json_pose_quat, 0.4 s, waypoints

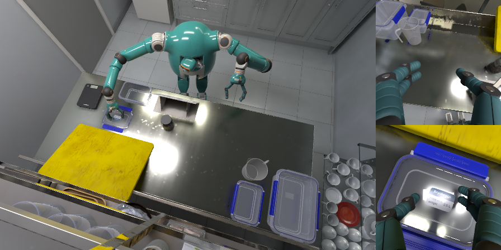R 479 -599 875, 48 0 -88, 12 -99 6, 76, tips 0 -46 145, 12 46 146, -12 47 147. L 475 272 1181, 72 -13 -68, -17 -99 1, 69, tips 0 44 145, 12 -42 146, -12 -42 146. Base. Camera 1062 29 2246, -35 -4 -93, -1 100 -4
{"right": {"position": [0.479, -0.599, 0.875], "rotation": [0.016, 0.967, 0.066, 0.244], "gripper": 0.076, "thumb": [0.000, -0.046, 0.145], "index": [0.012, 0.046, 0.146], "middle": [-0.012, 0.047, 0.147]}, "left": {"position": [0.475, 0.272, 1.181], "rotation": [0.038, 0.915, -0.075, 0.395], "gripper": 0.069, "thumb": [0.000, 0.044, 0.145], "index": [0.012, -0.042, 0.146], "middle": [-0.012, -0.042, 0.146]}, "base": [0.000, 0.000, 0.000]}

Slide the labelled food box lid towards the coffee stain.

{"right": {"position": [0.477, -0.601, 0.879], "rotation": [0.010, 0.969, 0.064, 0.240], "gripper": 0.079, "thumb": [0.000, -0.047, 0.146], "index": [0.012, 0.047, 0.146], "middle": [-0.012, 0.052, 0.148]}, "left": {"position": [0.476, 0.270, 1.182], "rotation": [0.035, 0.914, -0.077, 0.396], "thumb": [0.000, 0.043, 0.146], "index": [0.012, -0.043, 0.146], "middle": [-0.012, -0.043, 0.146]}}
